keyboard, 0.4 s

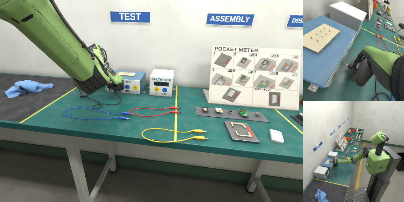R -187 337 806, -16 95 25, 97 20 -15, 0, tips 18 36 106, 19 56 108, 7 45 63, -10 43 56. Base. Camera 367, 1 44 90, 100 -3 0

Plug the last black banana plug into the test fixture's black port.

> d2 w11
